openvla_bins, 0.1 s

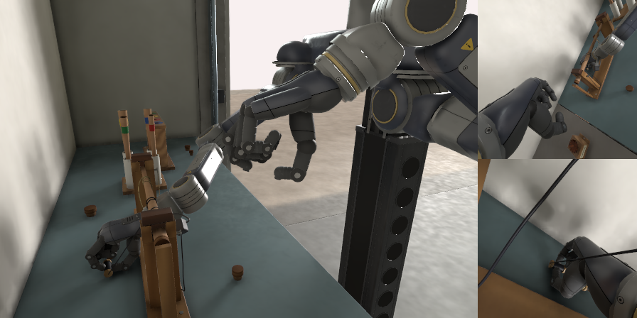R -282 238 662, -38 92 11, -85 -30 -44, 2, tips 17 34 106, 19 57 108, 7 45 63, -10 43 56, -22 42 51. L 27 24 386, -20 96 20, 95 24 -20, 15, tips 17 -26 106, 17 -68 108, 6 -43 74, -10 -40 66, -22 -39 60. Base. Camera 449, 0 -94 -33

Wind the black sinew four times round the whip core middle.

128 126 127 127 126 132 12 128 127 128 127 129 128 128 128 128 128 128 128 128 128 128 128 128 128 128 128 128 40 128 128 128 128 128 128 128 128 128 128 128 128 128 128 128 128 128 128
